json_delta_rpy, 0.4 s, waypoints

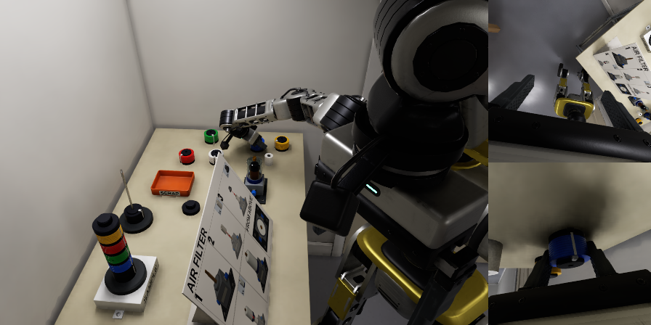R -41 -728 824, -63 -11 -77, 17 -99 0, 55. L 382 132 1372, 0 0 -100, 0 -100 0, 110. Base. Camera 575 255 1655, -38 -68 -62, -86 51 -3

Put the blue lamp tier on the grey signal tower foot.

{"right": {"position": {"x": 2.8, "y": -0.4, "z": 15.5}, "rotation": {"roll": 0.0, "pitch": 0.0, "yaw": 1.0}, "grip": 0.41}, "left": {"position": {"x": 0.0, "y": -0.1, "z": 0.0}}, "base": {"forward": -0.2, "left": 0.0, "turn_left": 0.0}}
